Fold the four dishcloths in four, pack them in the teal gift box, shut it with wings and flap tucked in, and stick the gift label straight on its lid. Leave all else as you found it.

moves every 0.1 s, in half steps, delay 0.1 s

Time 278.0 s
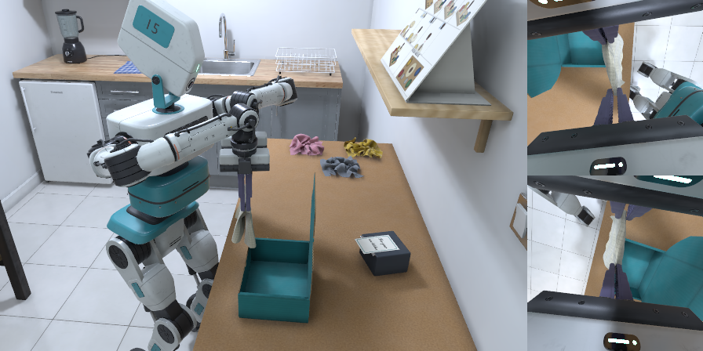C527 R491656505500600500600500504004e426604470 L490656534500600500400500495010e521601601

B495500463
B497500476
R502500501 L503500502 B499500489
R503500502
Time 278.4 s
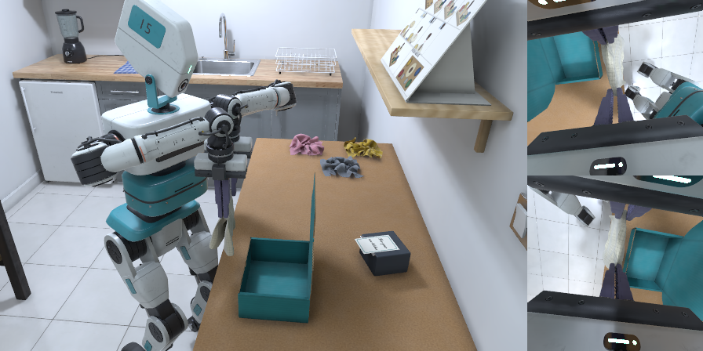C527 R478656498500600500600500492004e410604470 L480656527500600500400500507010e519601590

hold
hold
hold
hold
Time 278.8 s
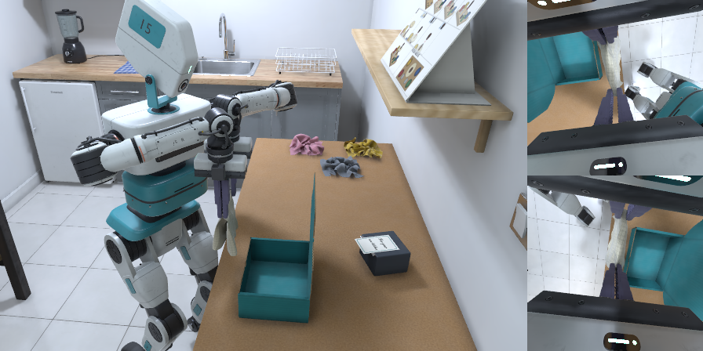C527 R478656498500600500600500492004e410604471 L481656527500600500400500508010e520601590

hold
hold
hold
hold
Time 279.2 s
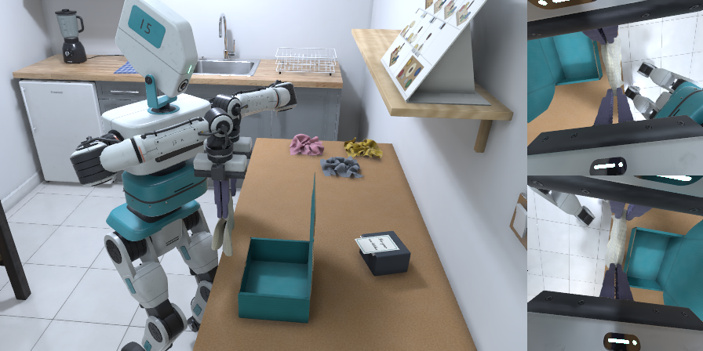C527 R478656498500600500600500492004e410604471 L481656527500600500400500508010e520601590

hold
hold
hold
hold
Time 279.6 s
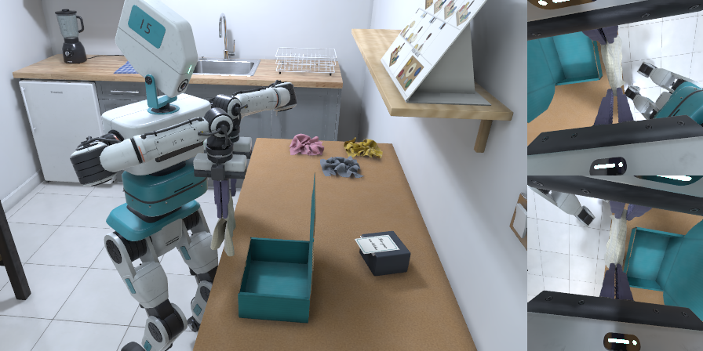C527 R478656498500600500600500492004e410604471 L481656527500600500400500508010e520601590

hold
hold
hold
hold
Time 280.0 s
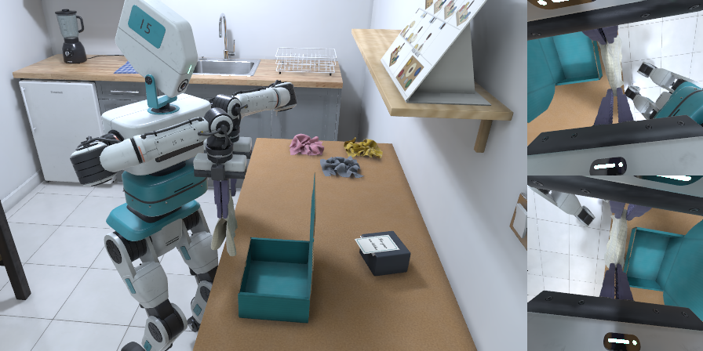C527 R478656498500600500600500492004e410604471 L480656527500600500400500508010e520601590

hold
hold
hold
hold
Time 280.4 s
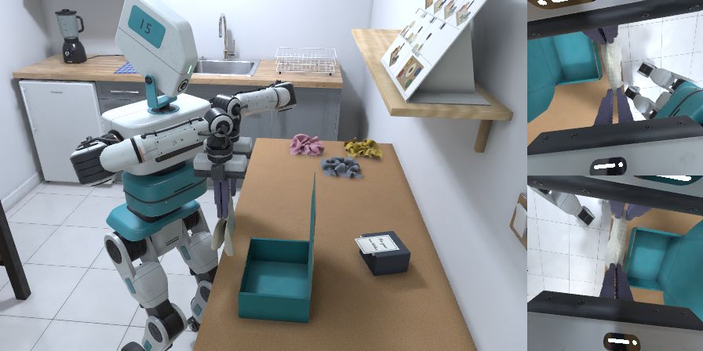C527 R478656498500600500600500492004e410604471 L480656527500600500400500508010e520601590

hold
hold
hold
hold
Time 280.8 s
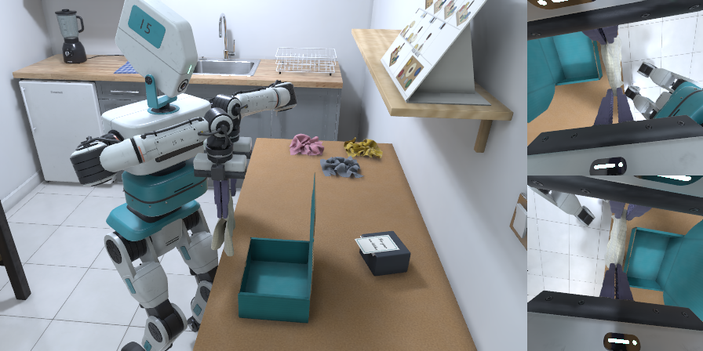C527 R478656498500600500600500492004e410604471 L481656527500600500400500508010e520601590

hold
hold
hold
hold
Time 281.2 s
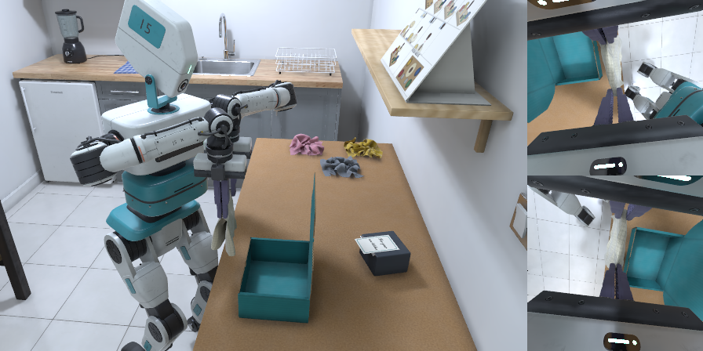C527 R478656498500600500600500492004e410604471 L481656527500600500400500508010e520601590

hold
hold
hold
hold
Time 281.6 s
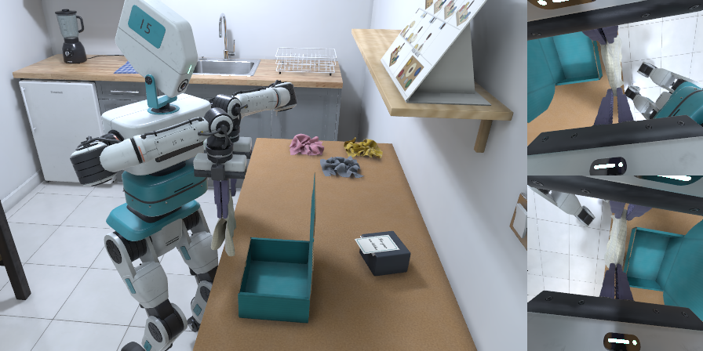C527 R478656498500600500600500492004e410604471 L481656527500600500400500508010e520601590

hold
hold
hold
hold
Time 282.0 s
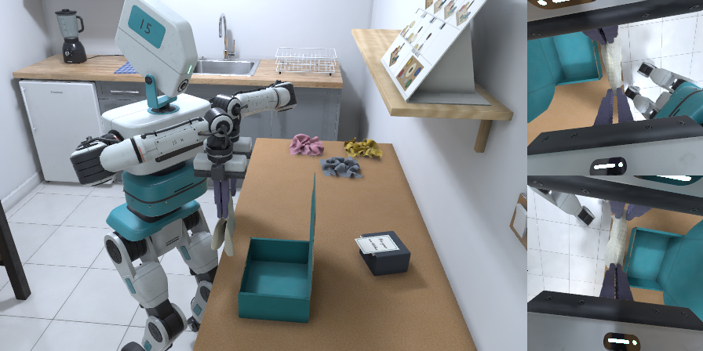C527 R478656498500600500600500492004e410604471 L481656527500600500400500508010e520601590

hold
hold
R499510494 L500510493
R498520487 L498520487
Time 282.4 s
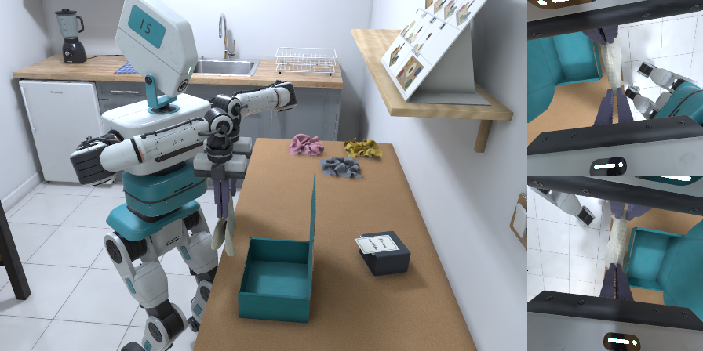C527 R478656498500600500600500492004e410604471 L481656527500600500400500508010e520601590

R498528480 L500528481
R499532478 L499532478
R500536477498502499500 L500534477498502499500
R499538476 L500536477
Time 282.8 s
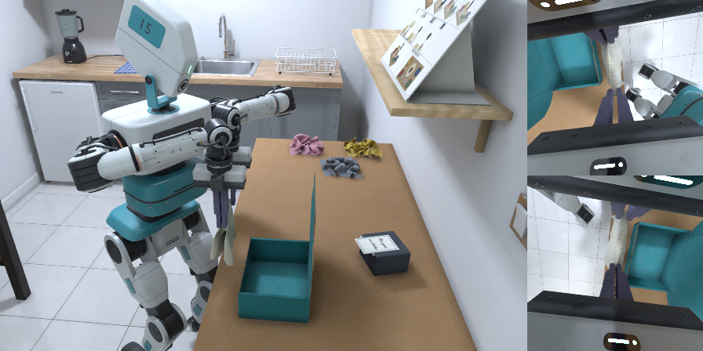C527 R478662493500600500600500492004e408607469 L480662523500600500400500508010e519604587

R499536476 L500536477
R501534479501500498500 L501536479501500498500
R502530485 L503530483499500497500
R502526489499502497500 L503524488
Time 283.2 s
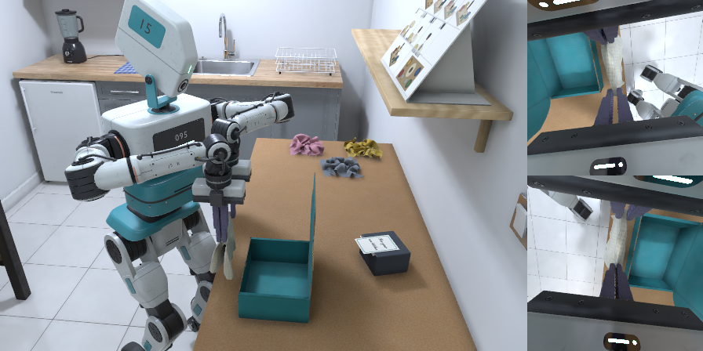C527 R478670489501600500600499491004e406612467 L481670518501600501400501509010e518608583

R508518491 L507518493499500497500
R513514494499500497500 L512514496
R522512495499500494500e510498504 L522512495499500497500
R529510494499500494500 L531510495499500494500
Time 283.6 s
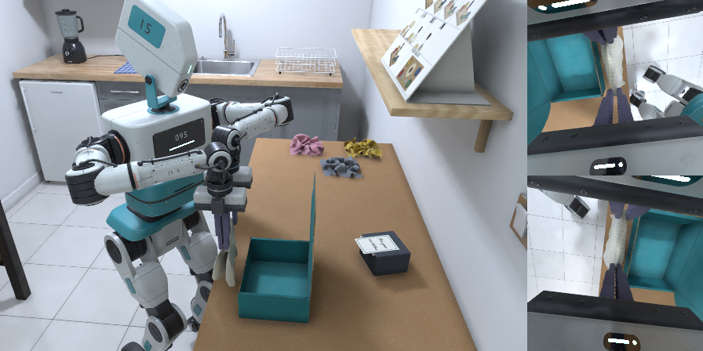C527 R480674487503600500600497491004e406614466 L483674516503600500400503509010e518610581

R536506494500500493500 L535508496500500493500
R541508495500500493500 L541508495500500493500e503494507
R544508494498500492500 L544508494500500493500
R545508495499500490500 L545508495498500492500
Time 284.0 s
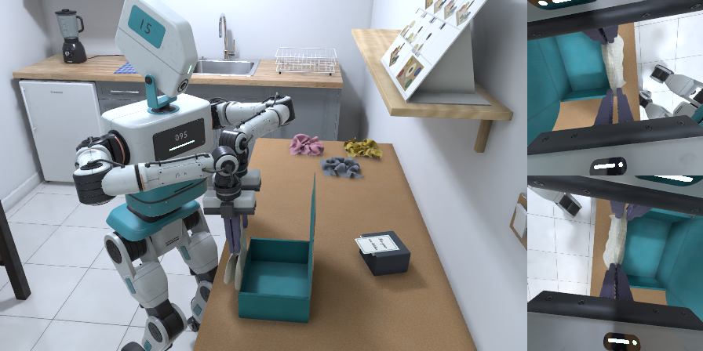C527 R488676486508600499599492491004e410615467 L491676515508600500401508509010e518610583

R543510496499500490500 L544510497499500490500
R543514496499500490500 L543514496499500490500
R541518495499500490500 L541518495499500490500
R542522497499500490500 L541522495499500490500
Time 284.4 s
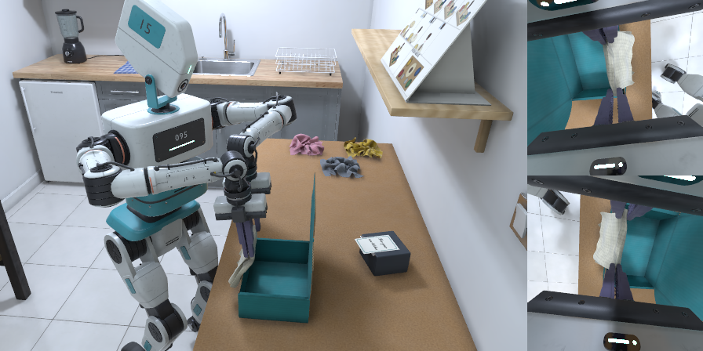C527 R498679485514599499599486491004e414617469 L500679514514599499401515509010e520611584

R542526497497502489500 L540526496499500490500
R541530495497502489500 L540530496499500490500
R538534495500500488500 L540534496497500489500
R537534497500500488500e508516502 L537534497497500489500
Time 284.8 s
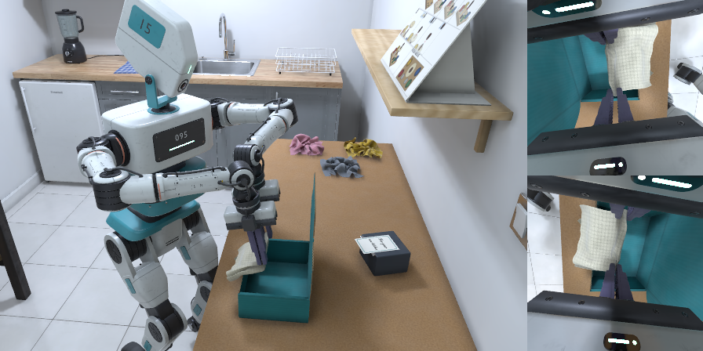C527 R507685484522598498597478491004e418621470 L509685513522598498403522509010e521613584

R534534498498500487500e506516501 L533534499498500487500
R531534495498500487500e504516500 L530534497500500488500
R528536496500500488500e504520500 L528536496499500490500
R527534498499500490500e506526501 L527536498499500490500
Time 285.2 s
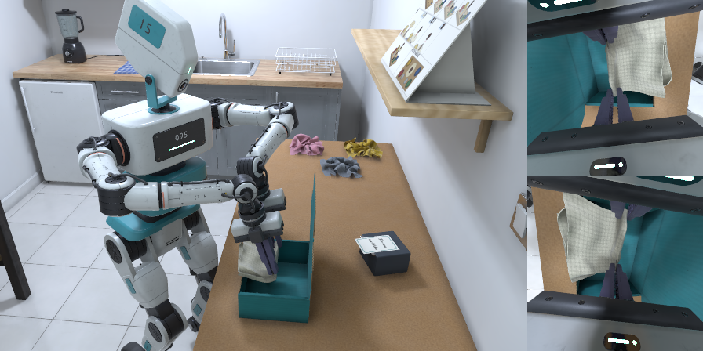C527 R514693483530595498595470491004e420625471 L517693512530595498405530509010e521616584

R524534499498500492500e508526502 L524534499499500490500
R523534497498500492500e508522502 L523532497498500492500
R521536496e510516506 L520534498
R520536498500500496500 L520536498
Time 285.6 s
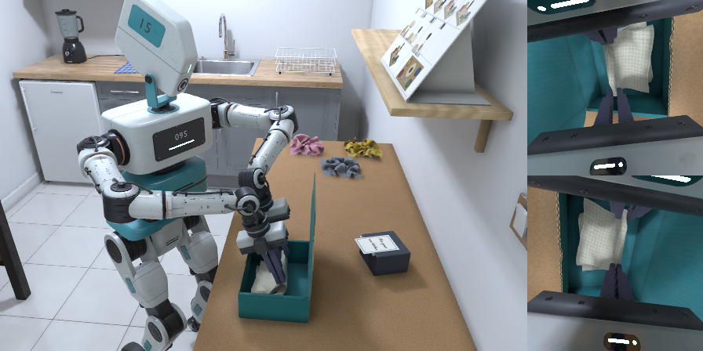C527 R519700483535593497593464492004e422630471 L522700512536593497407536509010e521619583

R519534500 L520534498499500497500
R515532498499500497500 L517532499
R513526498 L513526498e499510497
R510518499 L507520500e498502496
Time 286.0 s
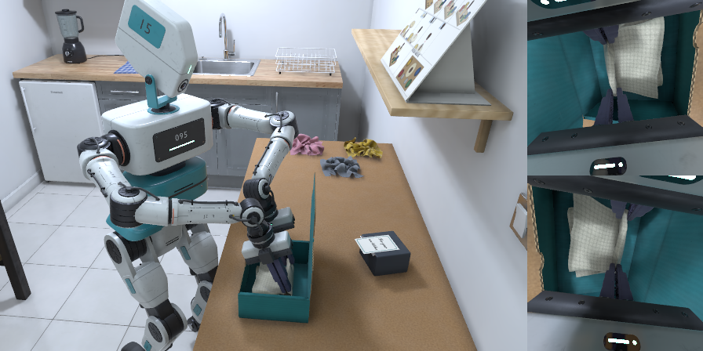C527 R523708482537593497592463492004e424634473 L526708512537593497408537508010e522624583

R506508499 L503510499e500504500
R500504500 Le500502500
L502500501
hold
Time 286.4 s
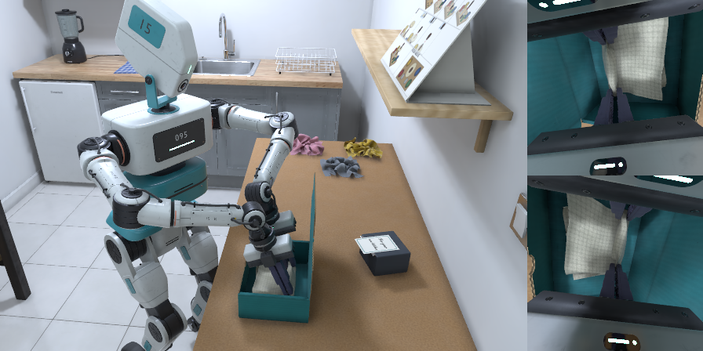C527 R524709482537593497592463492004e425635474 L527709511537593496408537508010e522625583

hold
R501500498 L500502500
R504500498500500500517 L503506499500500500510
R510500499 L507506500
R514502499 L509504501
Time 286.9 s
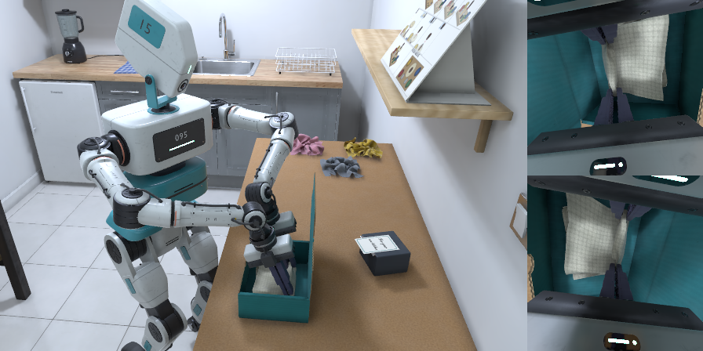C527 R525709482537593497592463492004e426635474 L527710511537593496408538508010e522625583

R513502498500500496500 L509502501500500496500
R507502500500500493500 L507502500500500493500
R508500498498502492500 L508500498500500493500
R514500499498500492500 L515500498500500493500
